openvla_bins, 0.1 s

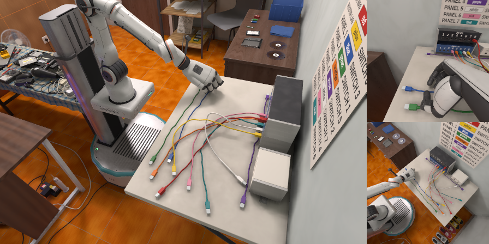R 142 -196 1098, 35 28 89, 80 41 -44, 8, tips 24 46 154, 25 88 157, 9 62 105, -14 57 94, -30 56 85. Base. Camera 698, -5 -68 -73

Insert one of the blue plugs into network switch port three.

128 129 130 128 129 129 15 128 128 128 128 128 128 128 128 128 128 128 128 128 128 128 128 128 128
